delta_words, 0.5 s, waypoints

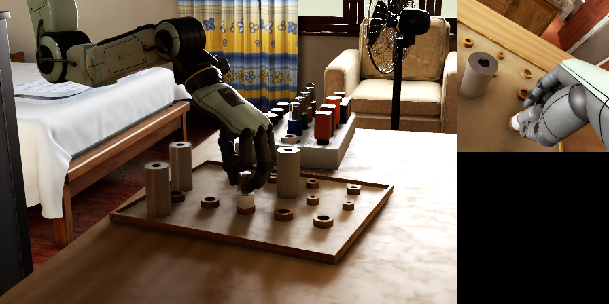R 23 364 1081, 0 100 -1, 77 -1 -64, 21, tips 20 34 149, 31 74 150, 8 74 151, -13 48 79. Camera 433, -1 28 96, 100 2 0

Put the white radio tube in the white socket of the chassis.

R right 4 up 34 away 14 close 18t501521494i499491497m500489495r500500496
